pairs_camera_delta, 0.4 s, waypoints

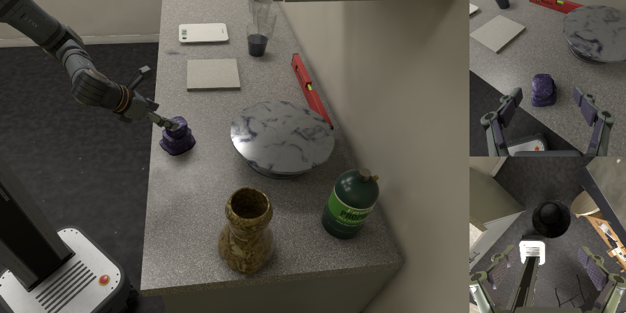R -348 334 365, -3 68 73, -62 56 -55, 106. L -193 -111 909, 52 16 84, 64 57 -51, 92. Camera 735, 3 -68 -73

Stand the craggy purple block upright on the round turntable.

R: position x=-1 y=+1 z=+0 rotation rx=+0.0 ry=+0.1 rz=+0.0 grip=+1 | L: position x=-25 y=+7 z=+2 rotation rx=+0.1 ry=-1.0 rz=-1.0 grip=+13
